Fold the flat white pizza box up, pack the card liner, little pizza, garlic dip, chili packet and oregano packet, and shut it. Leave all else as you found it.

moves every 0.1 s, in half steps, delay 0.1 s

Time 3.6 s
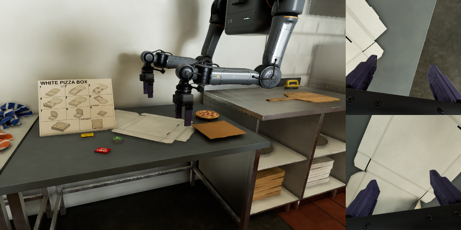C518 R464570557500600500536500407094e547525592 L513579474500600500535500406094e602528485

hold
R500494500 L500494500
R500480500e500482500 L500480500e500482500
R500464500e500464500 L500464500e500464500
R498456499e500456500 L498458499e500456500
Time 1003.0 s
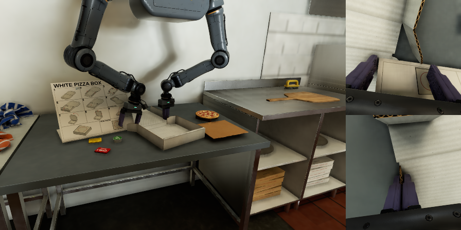C518 R490612575499600499421499439006e565514554 L439608528475596489428475435094e407512468

R515510509 L492502489
R517510510 L489502486
R518510513 L485504484
R521510516 L482504483
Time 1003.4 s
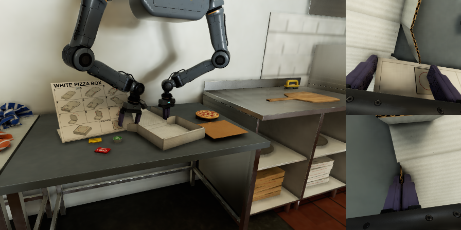C518 R490612575497600499421497439007e566514554 L439607528477597491428477435094e407511467

R523510517 L479502479
L479504479
hold
hold
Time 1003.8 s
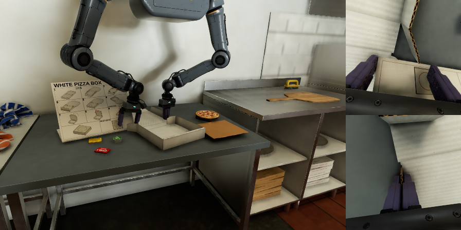C518 R490613575496600498421496439007e566514554 L438607528479597493427479435094e406511466

hold
hold
hold
R524510520 L479508479
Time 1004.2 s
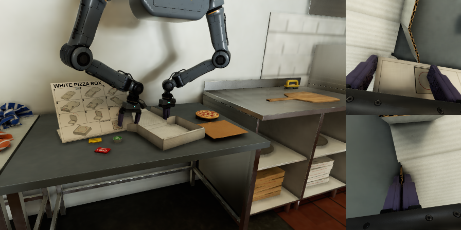C518 R490612575496600498421496439007e567513554 L438607528479598493427479435094e406511465

L477508478
R526512521 L475508477
L473510477
R529512522 L473510477
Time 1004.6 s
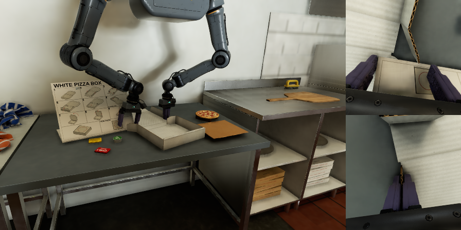C518 R490613575496600498421496439007e567513554 L439607528479598493427480435094e405510465

R528512524 L472510474
R530514525 L471512473
hold
L470512470
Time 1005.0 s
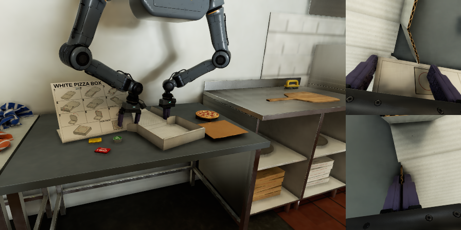C518 R490613575495600497421495439007e567513554 L438607528480598494427481435094e405510465

hold
hold
hold
hold
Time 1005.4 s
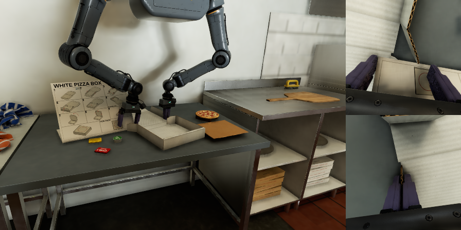C518 R490613575495600498421494439007e567513554 L438607528481598495427482435094e405510465

R533514524
hold
hold
R531514523 L470510470
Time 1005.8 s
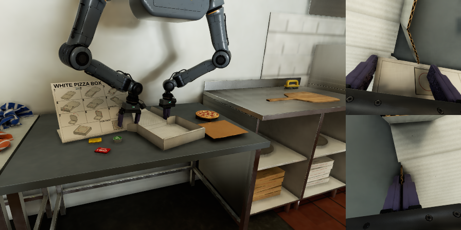C518 R490613575494600497421494439007e567513554 L438607528481598494427482435094e405510465

hold
hold
R533514524
R532514526 L466512469
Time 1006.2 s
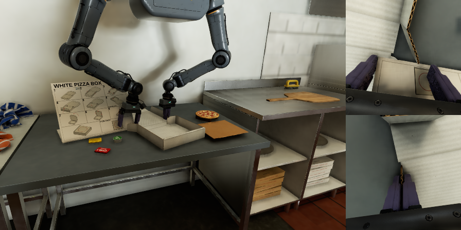C518 R491613575495600498421494439007e567513554 L438607528481598495427482435094e405510465

R534514527
L465512466
R535514529 L463514465
R537516530 L461514464
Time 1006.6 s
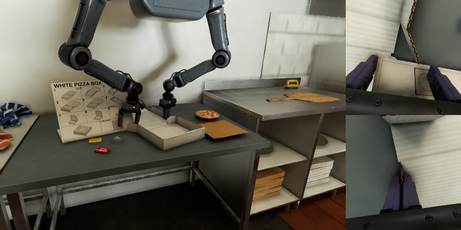C518 R491613575494600497421494439008e567513554 L439607528481598495426482435094e405510465

R538516531 L461514464
R540516532 L460516464
hold
hold
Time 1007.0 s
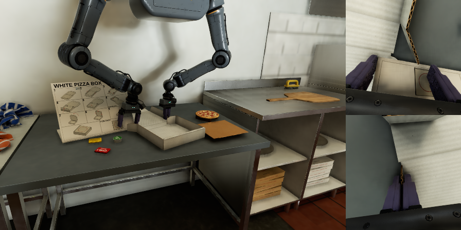C518 R491613576493600496421493439008e567513553 L438608528482598496426484435094e404510464

hold
hold
hold
hold
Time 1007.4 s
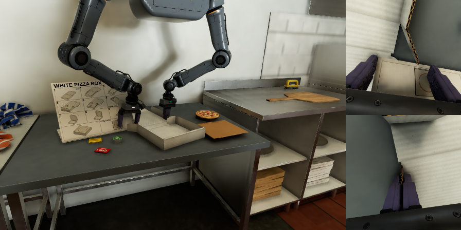C518 R491613576493600496421493439008e567513553 L438608528482598496426484434094e404510464

hold
hold
hold
R540516532 L459514461
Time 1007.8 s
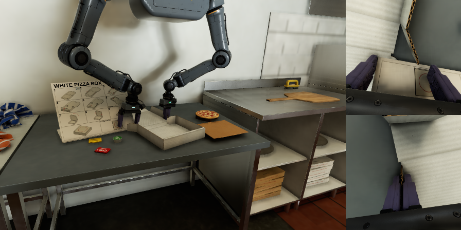C518 R491613576493600496421492439008e567513553 L438608528482598496426484434094e404510464

hold
R542516533 L457512460
hold
R544516534 L457512460
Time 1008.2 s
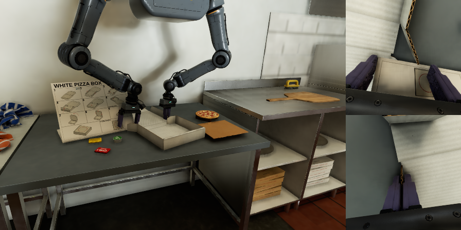C518 R491613576493600496422492439008e567513553 L438608528482598496426484434094e404510464

L457512460
R545516536 L455512459
hold
hold
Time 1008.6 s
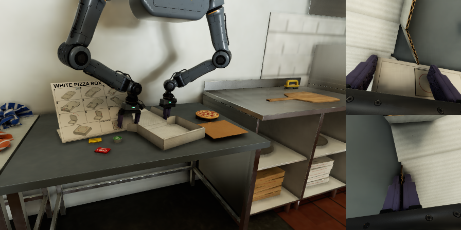C518 R491613576493600496422492439008e567513553 L438608527482598496426484435094e404510464

hold
hold
hold
hold
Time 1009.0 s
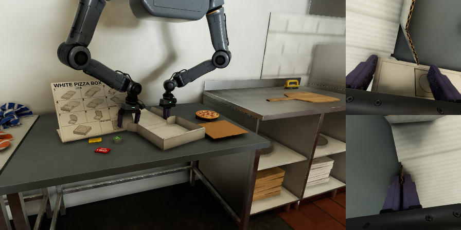C518 R490613575493600495422492439008e567513553 L438607527483598496426484434094e404510464

L457510460
hold
hold
hold
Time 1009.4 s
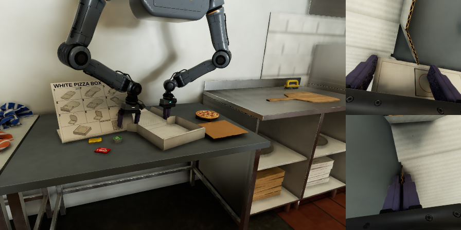C518 R490613575493600496422491438008e567513553 L438608527482598496426484435094e404510464

hold
hold
hold
hold
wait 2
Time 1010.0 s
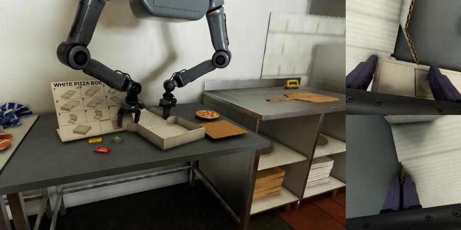C518 R490613575492600496422491438008e567513553 L438607527483598496426485434094e404509463

hold
hold
R547516537
hold
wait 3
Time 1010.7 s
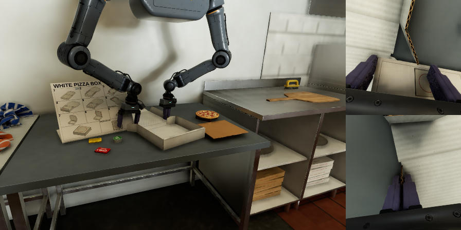C518 R490613575492600496422491439008e567513553 L438608527482598496426484435094e404510464

hold
hold
hold
hold
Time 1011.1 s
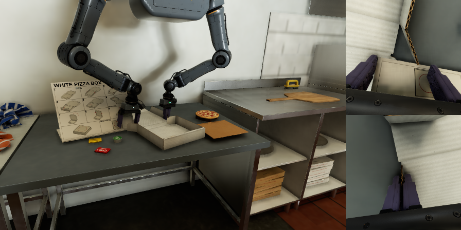C518 R490613575492600496422491439008e567513553 L438607527482598496426484435094e404510464

L456512462
R545514536
L456514462
hold
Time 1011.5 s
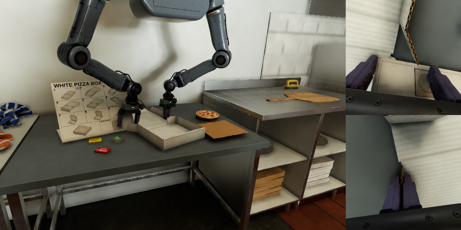C518 R491613575493600496421492439008e567513553 L438608527482598496426484435094e404510464

R545512536 L456514462
hold
hold
hold
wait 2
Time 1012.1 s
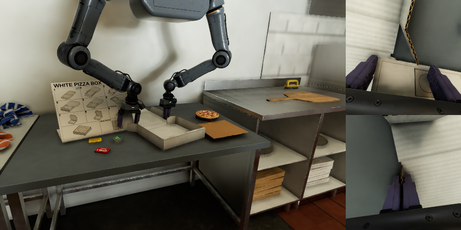C518 R491613575493600496422492439008e567513553 L438608527483598496426485435094e404510464

hold
hold
hold
hold
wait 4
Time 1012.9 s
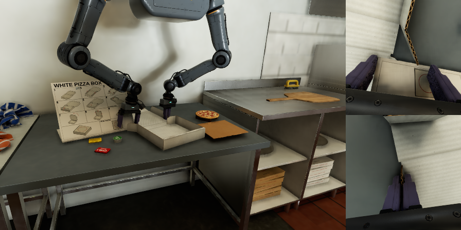C518 R491613575493600496421492439008e567513553 L438608527483598496426485435094e404510464

hold
hold
hold
hold
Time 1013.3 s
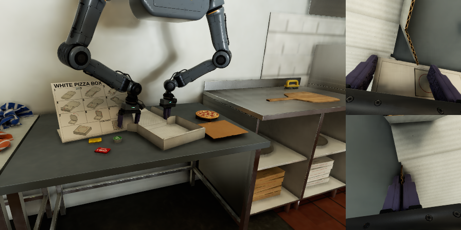C518 R491613576493600496421492439008e567513553 L438608527483598496426484435094e404510464

L455514459
hold
hold
hold
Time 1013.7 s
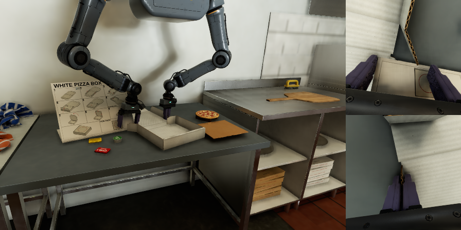C518 R491613575493600496421492439008e567513553 L438608527483598497426485435094e404510464

hold
hold
hold
hold
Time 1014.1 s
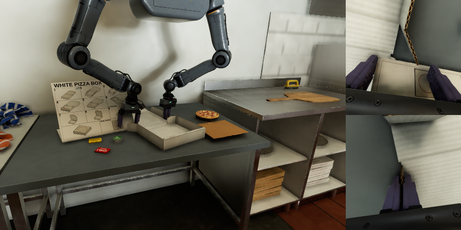C518 R491613575493600496421492439008e567513553 L438608527483598497426485435094e404510464

hold
hold
hold
hold
